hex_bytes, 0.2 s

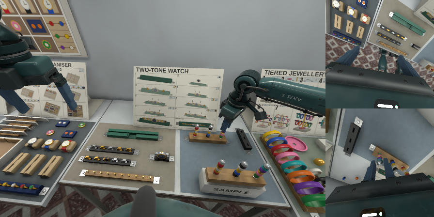R 263 397 357, 0 100 1, -78 1 -63, 23. L -300 207 257, 0 100 1, 99 0 11, 110. Base. Camera 496, 0 64 77, 100 0 0

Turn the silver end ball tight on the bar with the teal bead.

7FE8017FF8007FC80AFFF800800800800800800000800800800
